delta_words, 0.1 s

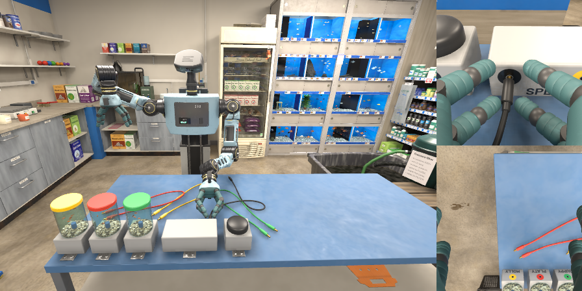R -484 246 928, 0 100 0, 100 0 5, 112, tips 19 -66 131, 19 66 131, -19 66 131, -19 -66 131. L -25 491 608, 4 32 -94, -100 1 -4, 22, tips 19 19 131, 19 -19 131, -19 -15 129, -19 13 127. Base. Camera 1411, 0 35 94, 100 -1 0

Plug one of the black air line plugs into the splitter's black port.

R right 0t500500500i500500500m500500500r500500500 L away 3 cw 1 open 1t500500500i500500500m500501500r500501501 B500500500
